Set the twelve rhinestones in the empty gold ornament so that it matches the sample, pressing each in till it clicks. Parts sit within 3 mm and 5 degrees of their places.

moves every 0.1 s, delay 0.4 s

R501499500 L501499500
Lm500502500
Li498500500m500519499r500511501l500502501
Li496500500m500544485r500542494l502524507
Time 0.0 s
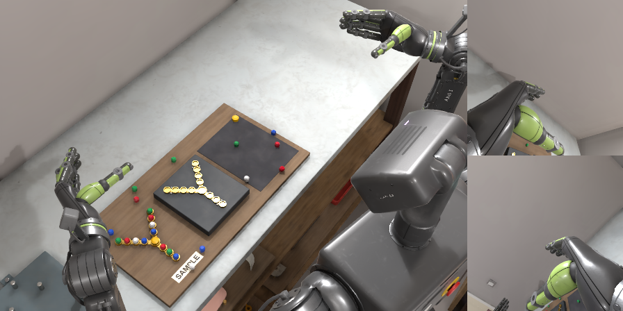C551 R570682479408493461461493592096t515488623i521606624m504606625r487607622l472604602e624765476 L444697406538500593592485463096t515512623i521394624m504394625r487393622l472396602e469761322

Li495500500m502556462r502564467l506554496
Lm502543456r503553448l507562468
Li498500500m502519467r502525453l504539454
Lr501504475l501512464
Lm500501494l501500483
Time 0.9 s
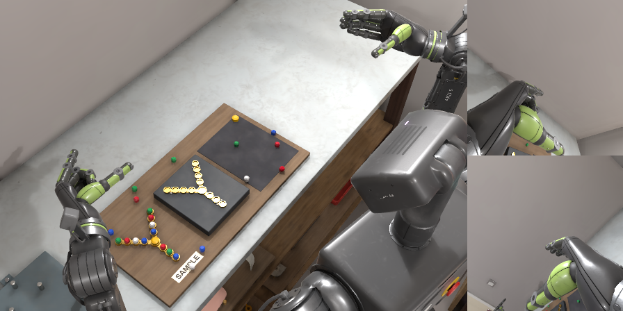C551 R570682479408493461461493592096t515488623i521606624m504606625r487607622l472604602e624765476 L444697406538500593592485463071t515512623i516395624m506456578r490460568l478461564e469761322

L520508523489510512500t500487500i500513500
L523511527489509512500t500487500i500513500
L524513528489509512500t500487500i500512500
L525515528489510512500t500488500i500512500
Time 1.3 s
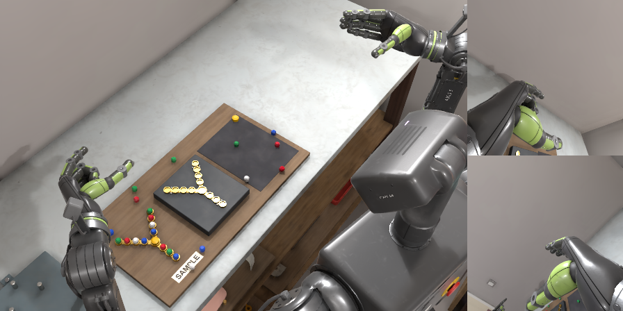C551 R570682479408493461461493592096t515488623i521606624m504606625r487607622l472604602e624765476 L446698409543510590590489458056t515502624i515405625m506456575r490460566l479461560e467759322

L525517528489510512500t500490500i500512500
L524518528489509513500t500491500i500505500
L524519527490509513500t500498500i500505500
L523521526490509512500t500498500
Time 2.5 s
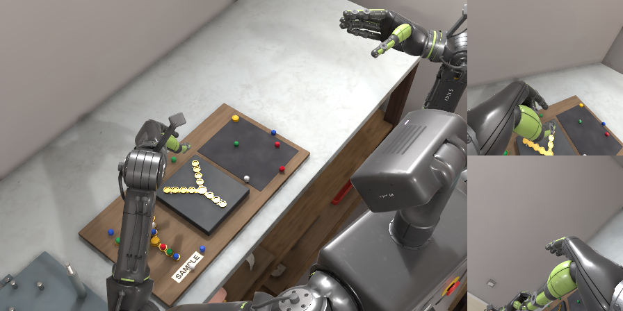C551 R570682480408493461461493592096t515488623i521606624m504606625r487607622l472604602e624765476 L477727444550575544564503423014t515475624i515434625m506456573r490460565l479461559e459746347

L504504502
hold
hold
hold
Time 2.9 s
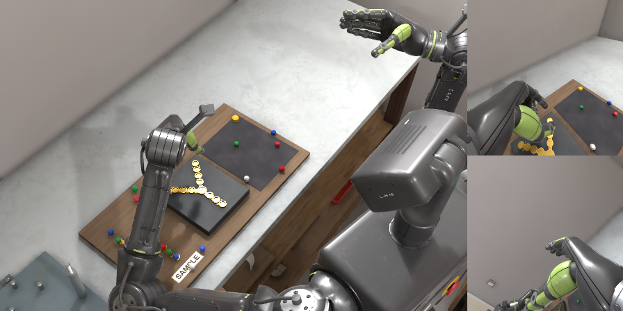C551 R570682480408493461461493592096t515488623i521606624m504606625r487607622l472604602e624765476 L483738451540588525552500415016t515475624i515431625m506456574r490460566l479461560e461744359

hold
hold
hold
L500498498
hold
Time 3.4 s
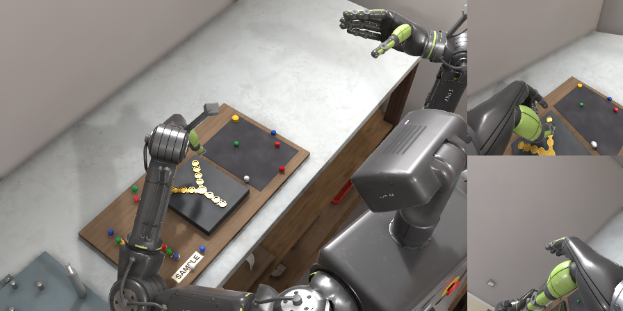C551 R570682480408493461461493592096t515488623i521606624m504606625r487607622l472604602e624765476 L484738451539589523551500414016t515475624i515431625m506456574r490460566l479461560e461743360

hold
L501499501
L508500508
L515501518
L522505529
L525509537
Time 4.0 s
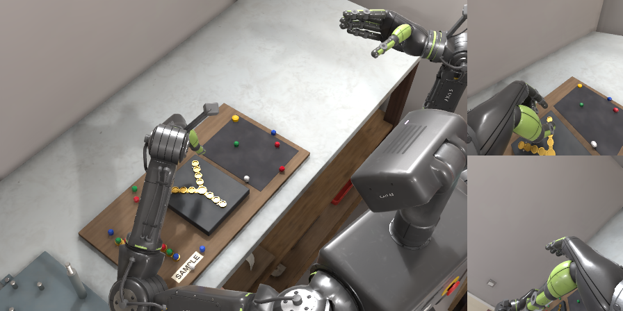C551 R570682480408493461461493592096t515488623i521606624m504606625r487607622l472604602e624765476 L484738451539589523551500414016t515475624i515431625m506456574r490460566l479461560e461743360

L526513541
L525516542
L522519541
L520521540
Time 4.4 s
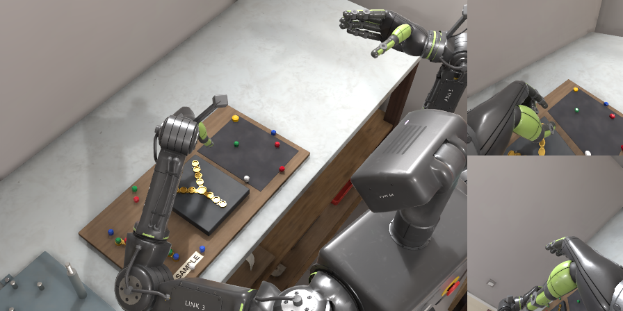C551 R570682480408493461461493592096t515488623i521606624m504606625r487607622l472604602e624765476 L489739459539589523551500414016t515475624i515431625m506456574r490460566l479461560e463743368

L517525539
L513528536
L507527526500499500500
L502521516
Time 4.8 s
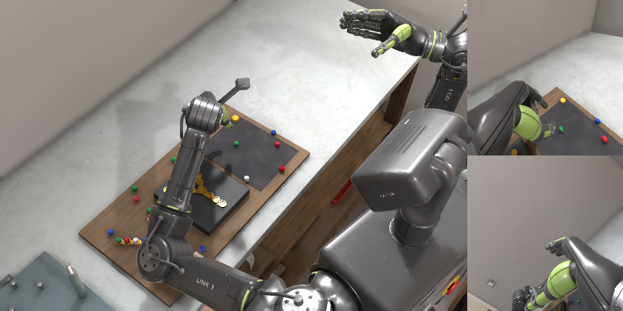C551 R570682480408493461461493592096t515488623i521606624m504606625r487607622l472604602e624765476 L500747478539589523551500414016t515475624i515431625m506456574r490460566l479461560e472744383

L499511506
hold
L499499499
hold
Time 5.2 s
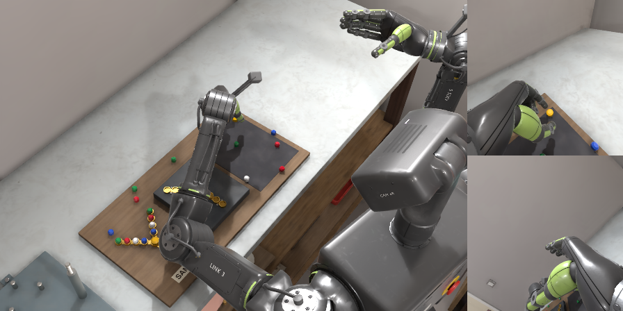C551 R570682480408493461461493592096t515488623i521606624m504606625r487607622l472604602e624765476 L506758493539589522551499414016t515475624i515431625m506456574r490460566l479461560e481746393

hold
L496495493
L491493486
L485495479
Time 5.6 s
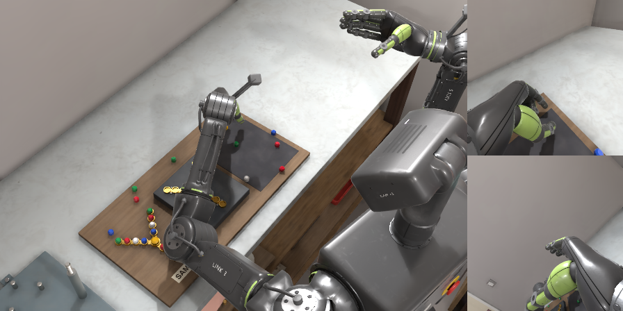C551 R570682480408493461461493592096t515488623i521606624m504606625r487607622l472604602e624764476 L506761495539589523551500414016t515475624i515431625m506456574r490460566l479461560e482747393

L482499474
L484502478
L488503485
L495503493
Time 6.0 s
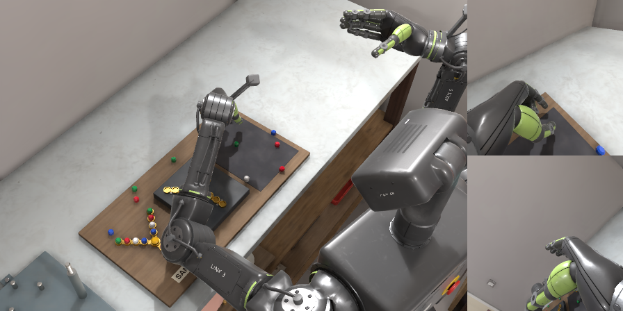C551 R570682480408493461461493592096t515488623i521606624m504606625r487607622l472604602e624765476 L504760493539589523552500414016t515475624i515431625m506456574r490460566l479461560e480747391

L498500497
L500499499
hold
hold
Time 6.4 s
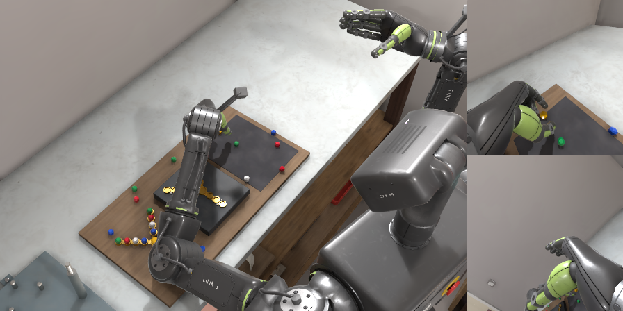C551 R570682479408493461461493592096t515488623i521606624m504606625r487607622l472604602e624765476 L498761484539589523552500414016t515475624i515431625m506456574r490460566l479461560e475750383

L496500501
L491501503
L492503504
L496506504501500500500
L498508503
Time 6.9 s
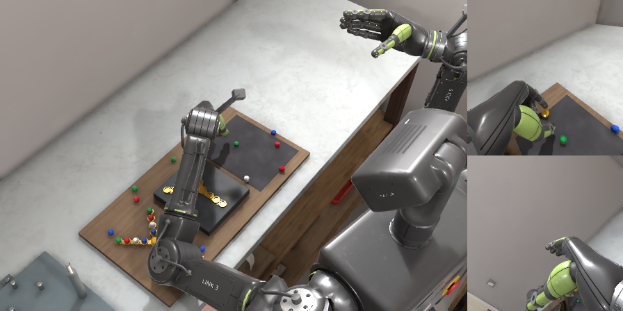C551 R570682480408493461461493592096t515488623i521606624m504606625r487607622l472604602e624765476 L497761484539589523551500414016t515475624i515431625m506456574r490460566l479461560e475750383

L498507501
L499506500e499500498
L500505499
L500503498
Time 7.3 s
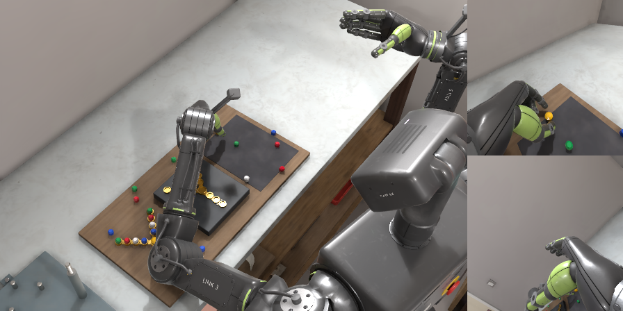C551 R570682480408493461461493592096t515488623i521606624m504606625r487607622l472604602e624765476 L494763486539589523551500414016t515475624i515431625m506456574r490460566l479461560e475751383

hold
Lt499500501
Lt498500501
hold
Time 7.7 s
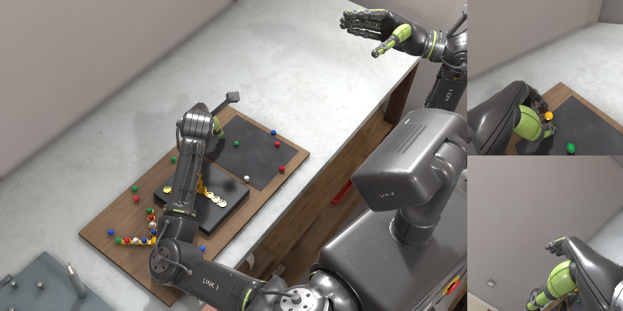C551 R570682480408493461461493592096t515488623i521606624m504606625r487607622l472604602e624765476 L494766487539589523551500414016t516475624i515431625m506456574r490460566l479461560e475751383

L500501499
L500500499t498495500i499503500
Lt499495500i500503500
Lt499494499i500504500
Lt499494499i500504500
L500500499t499495499i500504500
Lt499496500i500504500
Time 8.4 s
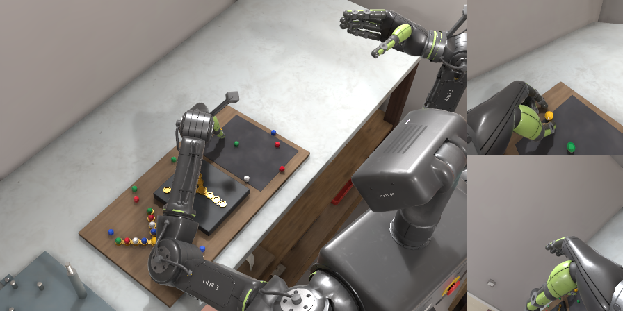C551 R570682480408493461461493592096t515488623i521606624m504606625r487607622l472604602e624765476 L494766486539589523551500414016t516475625i515431625m506456574r490460566l479461560e475751383

Lt499497500i500504500
Lt499496500i500504500
Lt499498499i500502499
Lt500494498i501506498m500500498r500500497l500500498
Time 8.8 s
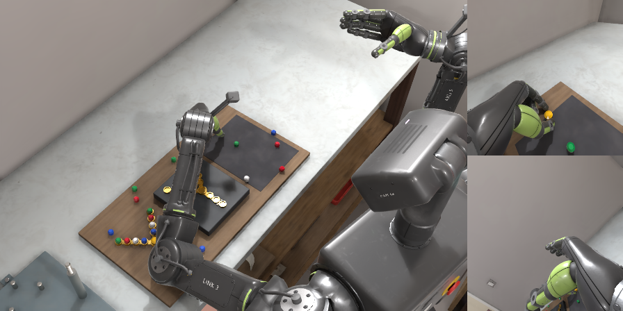C551 R570682480408493461461493592096t515488623i521606624m504606625r487607622l472604602e624765476 L494766486539589523551500414008t516469624i515436625m506457574r490460566l479461560e475751383

Lt500493498m500500497l501500497
Lt500492498i501506499r500500497
Lm500500497r500500497l501499497
Lm500500497r500500497
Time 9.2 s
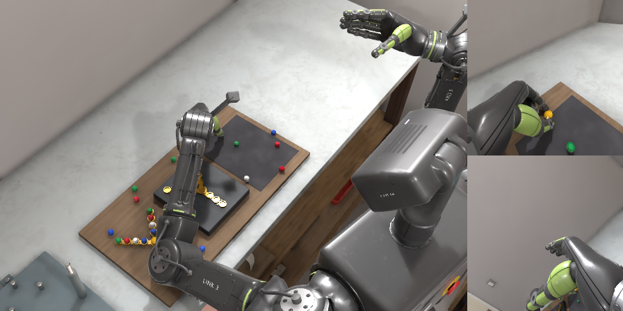C551 R570682480408493461461493592096t515488623i521606624m504606625r487607622l472604602e624765476 L494766486539589523551500414005t516468625i515438626m506457574r490460566l479461560e475751383

Li501506498m500500497l500500498
L500498498500501500500m500500497r500500497l500500498
L498490495500508500500
L496480489501515500500t499494498i500505498m500500497r500499498l500499498
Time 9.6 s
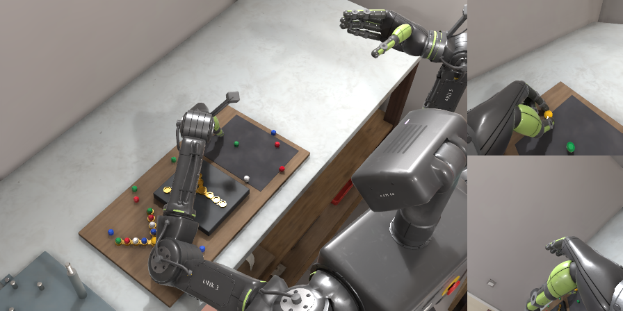C551 R570682480408493461461493592096t515488623i521606624m504606625r487607622l472604602e624765476 L494766486539589523551500414004t516467624i516439625m506456571r490460563l479461557e475751383

L493475476501519500500t500496499i500503499m500500498l500499499
L489477462500520500500m500500499r500499500l500499500
L487482455500519500500m500500501r500499501l500500501
L486487452501519500500t501496499i501504499m500500502
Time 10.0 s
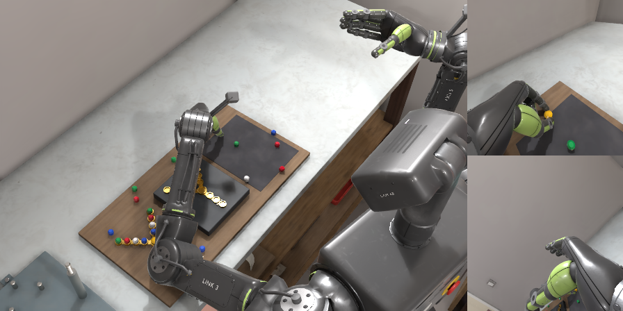C551 R570682480408493461461493592096t515488623i521606624m504606625r487607622l472604602e624765476 L494765486540589521547499412004t516467624i516439625m506456567r490460559l479460554e475750383

R500499499 L486492451500520499500t501495499i501505499
L486496451500520499500t501494499i501506499m500499500
L487499452500520500500t501494498m500500499r500500499
L487502454500520500500t501493498i500507498m500500498l500499499
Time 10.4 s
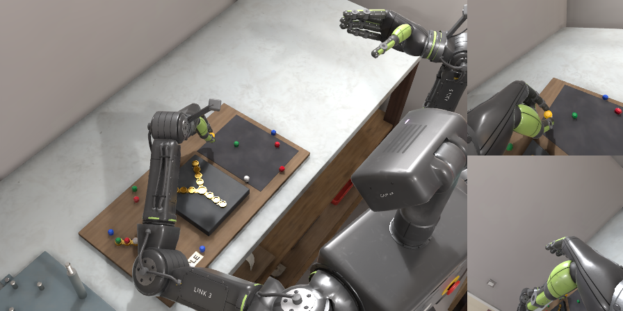C551 R570682480408493461461493592096t515488623i521606624m504606625r487607622l472604602e624765476 L489756471544589509521500402005t515467624i515438625m506456566r490459559l478459553e468747374

L490505464500520500500i500508498r499499498
L494508476499518500500i501508498
L497505488499511500500l501500499
Lt501494499i501506498
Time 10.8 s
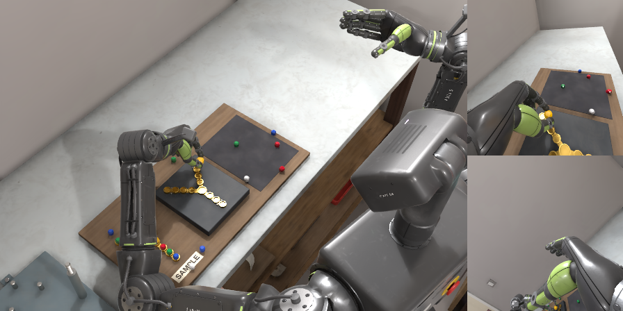C551 R570682480408493461461493592096t515488623i521606624m504606625r487607622l472604602e624765476 L484754450545589497491500400005t515467624i516438626m506456567r490458559l478460554e463748362

Lt501496499i500504499r500500501l501501500
Lm500500501r500501501l500501501
L502499499t501495499m500500502r500501502l500501502
L507501497
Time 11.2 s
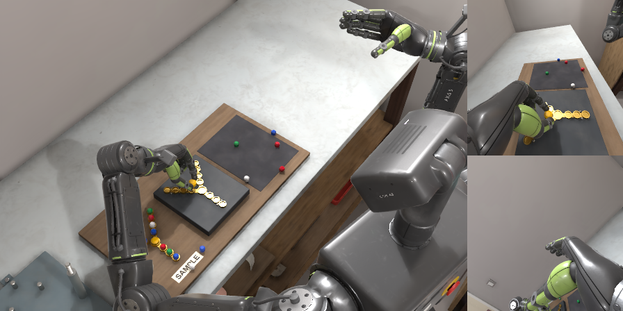C551 R570682480408493461461493592096t515488623i521606624m504606625r487607622l472604602e624765476 L480757438543589486468500405004t515467624i515439626m507456565r490457558l478459553e462748358

L512502495
L511503496
L508505498
L505505499
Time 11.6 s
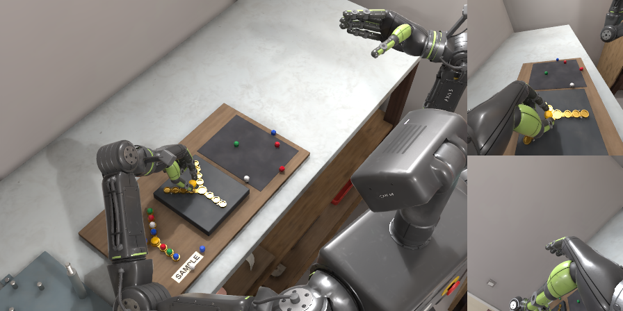C551 R570682480408493461461493592096t515488623i521606624m504606625r487607622l472604602e624765476 L480757438543589485467500405005t516467624i515438626m507456566r490458559l478460553e462748358

L502504500
L501503500
L501503500
hold
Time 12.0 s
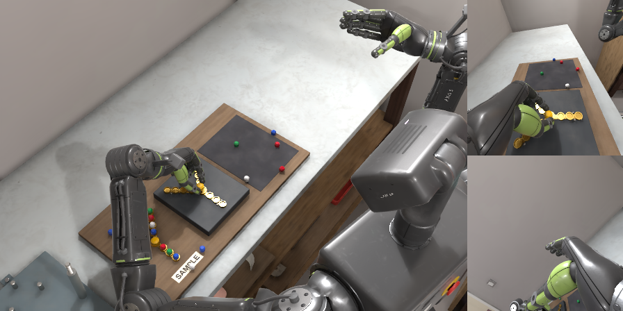C551 R570682480408493461461493592096t515488623i521606624m504606625r487607622l472604602e624765476 L485759437543589485467500405005t516467624i515438626m507456567r490459560l478460554e463751356

hold
hold
L501500499
L501501500
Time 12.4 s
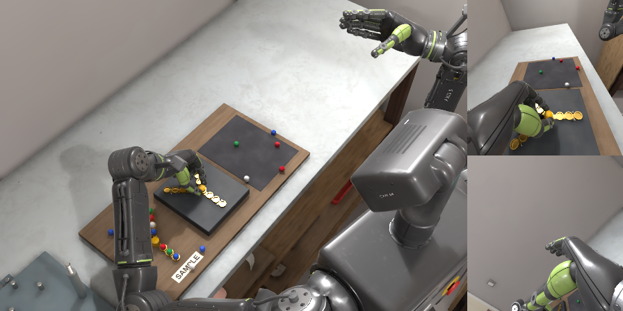C551 R570682480408493461461493592096t515488623i521606624m504606625r487607622l472604602e624765476 L485761437543589485468500405005t516467625i515438626m507456567r490459560l478460554e463752356

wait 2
Lt500496499i500503499m500500501
Lt500499500i500501500m500500501
Lt500501500i500499500m500500499
Lt500503500i500497500m500500499
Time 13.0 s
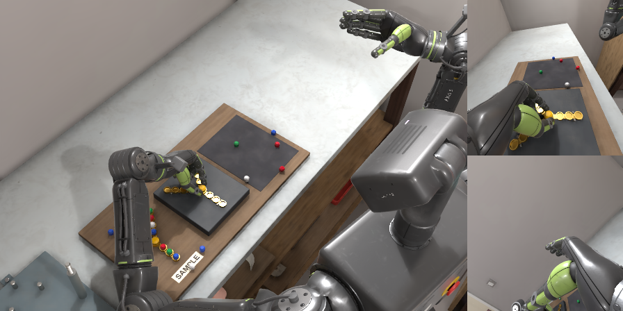C551 R570682480408493461461493592096t515488623i521606624m504606625r487607622l472604602e624765476 L486761438543589485468500405005t516467625i515439626m507456567r490459560l478460554e463752356

Lt500504500i500496500
hold
hold
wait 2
L501493499502500505500m500500502r500500502l500500502
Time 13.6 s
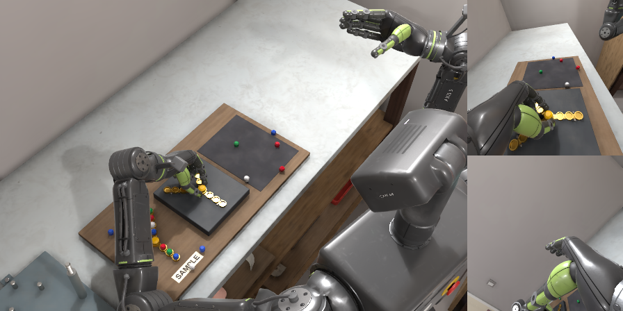C551 R570682480408493461461493592096t515488623i521606624m504606625r487607622l472604602e624765476 L486761438543589485467500405010t516471625i515435626m507456567r490459560l478460554e463752356

L501488499503500510500t499493500i500506500m500500508r500501506l501501505
L502488498504500511500l501501505
L502492498504500510500i500507500
L502495498504500510500t500494500i501507500
L502498499504500511500t500494500i501507500
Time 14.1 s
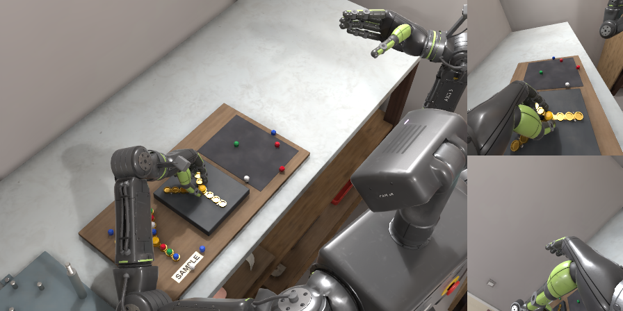C551 R570682480408493461461493592096t515488623i521606624m504606625r487607622l472604602e624765476 L486760438538592487467500405012t516472625i515434626m507456568r490459561l478460555e463751356

L502499499504500511500t500494499i501507499
L502499498504500510500t500494499i501506499
L502499498504500512500t500495498i501506498m500500499l500500499
L503500498504500513500t500493497i501508497m500500497r500500497l501500497
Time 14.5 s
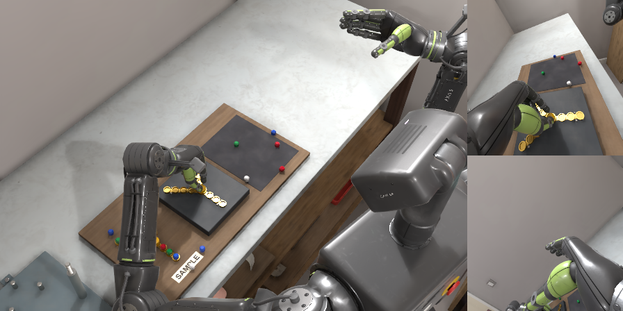C551 R570682480408493461461493592096t515488623i521606624m504606625r487607622l472604602e624765476 L486757438523597492467500405000t515464625i516442626m507456575r490460566l479461560e462749355

L502499499503500509500t500495498i501505498
L501499499m500500497r500500497
Lm500500497r500500497l500499498
Lm500500497r500499498
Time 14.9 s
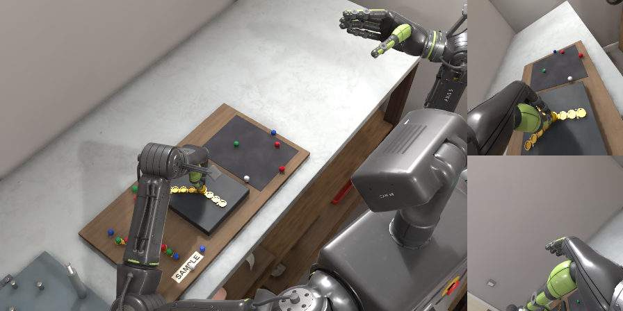C551 R570682480408493461461493592096t515488623i521606624m504606625r487607622l472604602e624765476 L486757438505600498467500405000t515459624i517448626m507456574r490460566l479461559e461748353

L500500499t500496499r500499498
L500502499
L500505498i500504499m500500499
L500510498t500496499
L500516498t501493498i501507498m500500499r500500499l500500499
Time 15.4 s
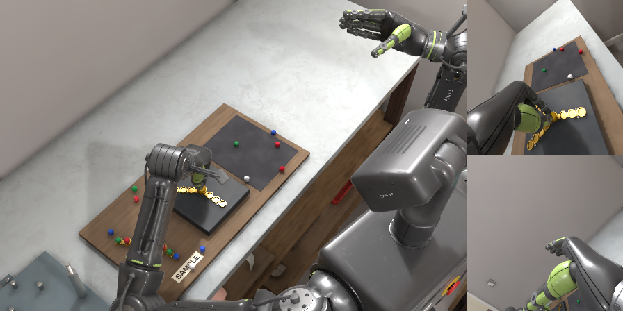C551 R570682480408493461461493592096t515488623i521606624m504606625r487607622l472604602e624765476 L486757438500600500467500405000t515459624i517448625m507456570r490459561l479460556e461747353

L500516498m500500498r500499498l500499498
L500516498m500500497
Lr500499498l500499498
hold
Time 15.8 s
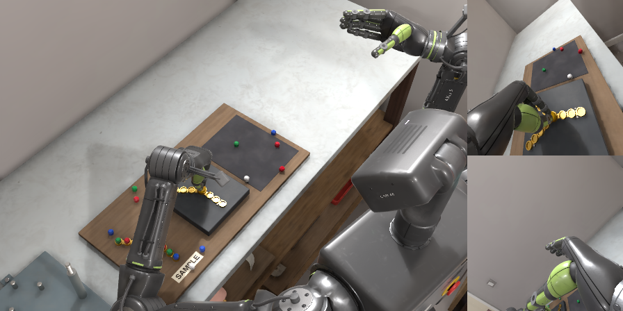C551 R570682480408493461461493592096t515488623i521606624m504606625r487607622l472604602e624765476 L486758438500600501467501405000t515459624i517449625m507456568r490459561l479460555e461748352

L500514498
L500503498
L502492500498500499500m500499499r500500499
L513486508499498497500t501497499i500502499m500500502r500501501l501501501
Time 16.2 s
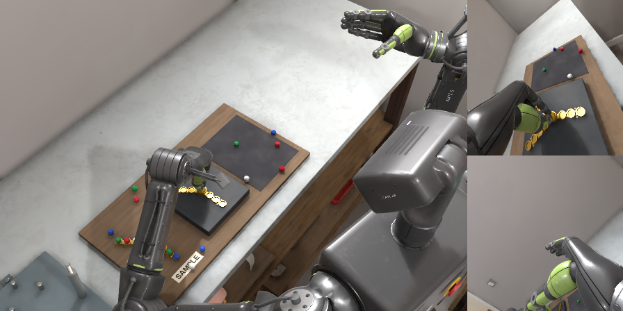C551 R571682479408493461461493592096t515488623i521606624m504606625r487607622l472604602e624765476 L486759438500600502468502405000t515460624i517449625m507456565r490458558l478459553e461748352

L525484516499495495500t500505500i499493500m500500506r500500503l501502503
L535490523499493492500t500511500i498487500r500501504l501502506
L540494528499491490500t500511500m499500506
L541498530498489488500m499501504r500500502
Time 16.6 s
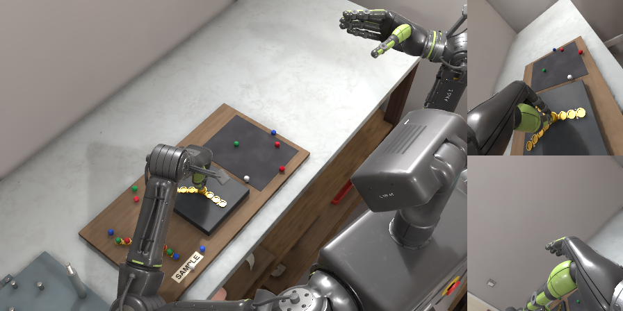C551 R570682480408493461461493592096t515488623i521606624m504606625r487607622l472604602e624765476 L487757438501600500468500405000t515459624i517449625m507456565r490458558l478459552e461748353

L540500529499488487500r500500502l500500502
L540503529499487486500m500500502r500500502
L539505529499487486500i500499500r500500502
L538509529499489488500r500500502
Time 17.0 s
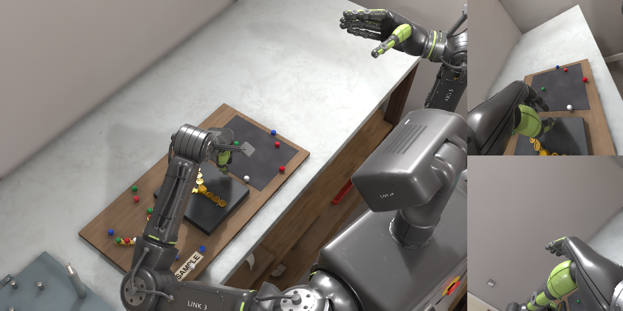C551 R570682480408493461461493592096t515488623i521606624m504606625r487607622l472604602e624765476 L503753450514599499480502402007t515469624i515437625m506456572r490459562l479461558e464747366

L534512529499490489500e521510521
L524514523499492491500r500501501
L514514515500494494500r500501501
L508511506500497496500
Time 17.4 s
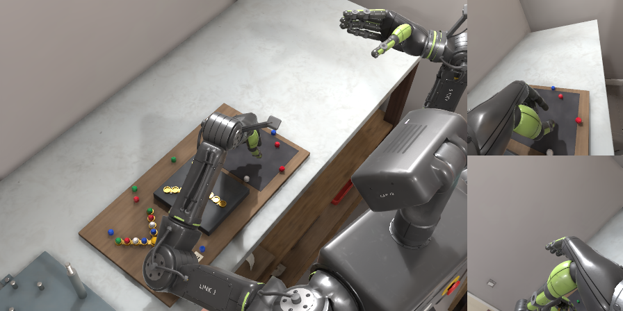C551 R570682480408493461461493592096t515488623i521606624m504606625r487607622l472604602e624765476 L521755463534594501499501400010t515471624i515436625m506456575r490459564l479461559e473751380

L498500500500500500500
hold
hold
L501500499
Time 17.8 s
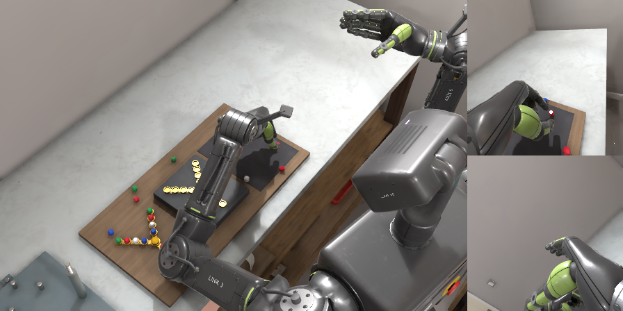C551 R570682480408493461461493592096t515488623i521606624m504606625r487607622l472604602e624764476 L529758471542590504508500400010t515471624i515436625m506456575r490460566l479461559e479753386

hold
L500499500500500500500
Le496494499
Le493491498
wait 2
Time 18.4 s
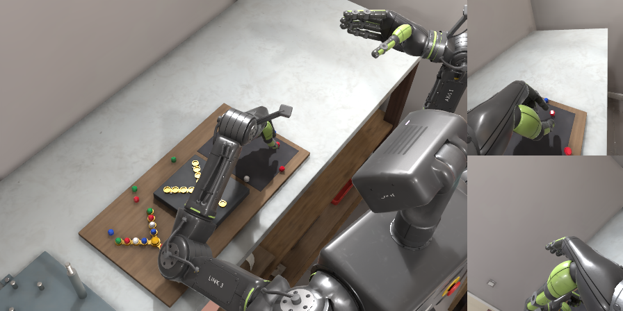C551 R570682479408493461461493592096t515488623i521606624m504606625r487607622l472604602e624765476 L529758472542591504508500400010t515471624i515436625m506456575r490460566l479461559e480753386

hold
hold
hold
R500498499
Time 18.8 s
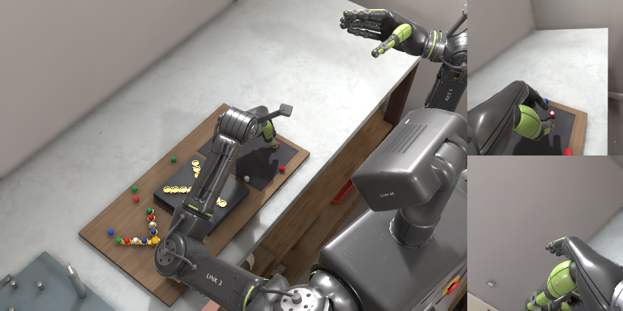C551 R570682480408493461461493592096t515488623i521606624m504606625r487607622l472604602e625765476 L529758472542591503508500400010t515471624i515436625m506456575r490460566l479461559e478751386

R500497498
R500494498e500496500 Le501498499
R500491498e500492499 L500500499e501496497
R500488499e500490499 Le501495496
R499487498e499488499 Le501495496
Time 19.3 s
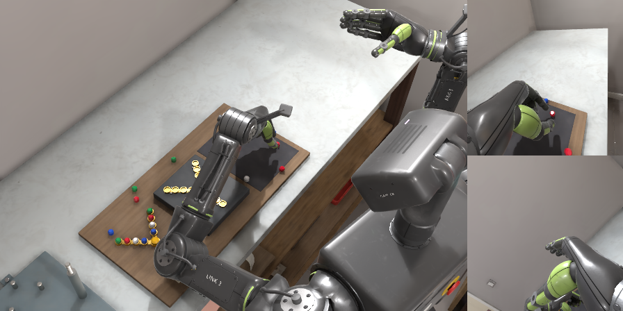C551 R570682480408493461461493592096t515488623i521606624m504606625r487607622l472604602e625764476 L529758472542591504508500400010t515471624i515436625m506456575r490460566l479461559e478751386

R500484498e499486499 Le501493495
R500482498e500484499 Le502492495
R500481499e500482499 Le502492494
R500480499e500481500 Le502491494
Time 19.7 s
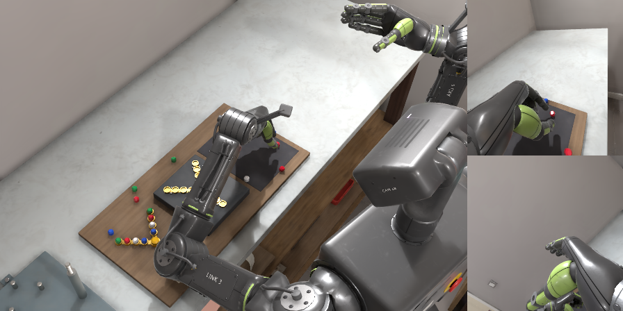C551 R570678480408493461461493592096t515488623i521606624m504606625r487607622l472604602e625761476 L529758472542591504508500400010t515471624i515436625m506456575r490460566l479461559e478750385

R500478498e500480500 Le502490494
R500478498e500479500 Le503490494
R500478498e500480500 L499500499e503490494
R500479498e500480500 Le503489494
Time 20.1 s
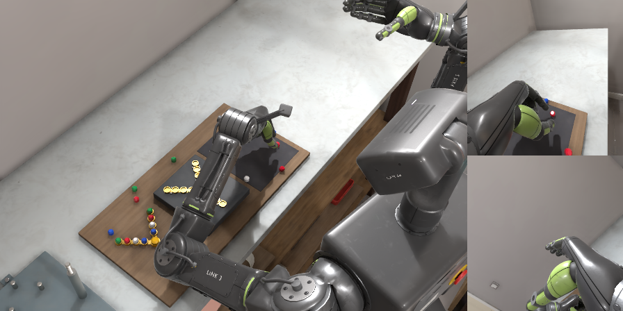C551 R570670480408493461461493592096t515488623i521606624m504606625r487607622l472604602e625754476 L529758472542591504508500400010t515471624i515436625m506456575r490460566l479461559e479746383

R499480498e500481499 Le503489495
R499481498e499483498 Le503489495
R500482498e499484499 L500499498e503490496
R500485498e500486499 Le503491497
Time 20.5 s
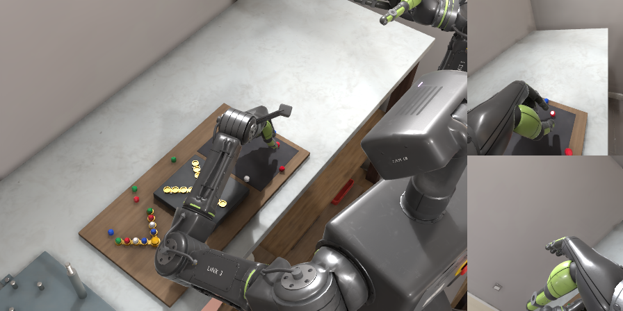C551 R570661480408493461461493592096t515488623i521606624m504606625r487607622l472604602e625744476 L529758472542591503508500400010t515471624i515436625m506456575r490460566l479461559e480741380

R500488498e500489500 Le502493497
R500490498e500491500 L500498499e502494498
R500492498e500494500 Le502496499
hold
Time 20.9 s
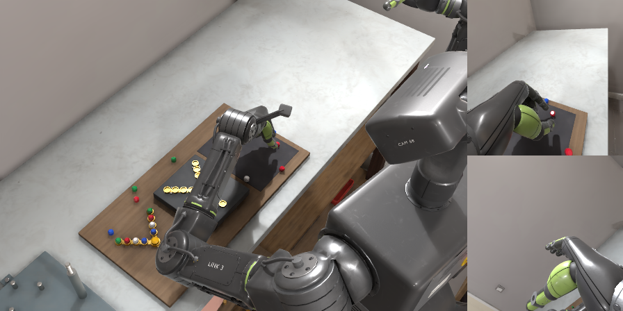C551 R570653480408493461461493592096t515488623i521606624m504606625r487607622l472604602e624736476 L529758472542591503508500400010t515471624i515436625m506456575r490460566l479461559e481737378

hold
R500498499
hold
hold
